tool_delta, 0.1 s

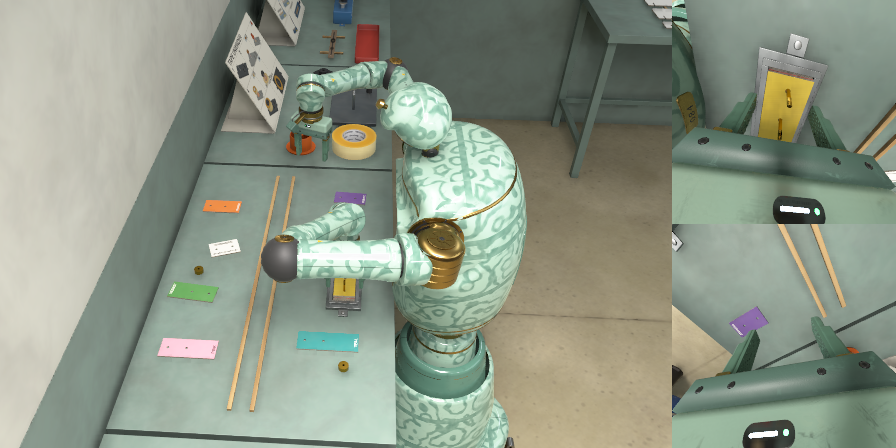R -60 1090 1650, 1 100 1, -92 0 39, 73. L 34 1209 1235, 0 100 0, -100 0 5, 73. Base. Camera 1251, 1 64 77, 100 -1 0

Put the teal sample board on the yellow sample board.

L501500488 B500500500
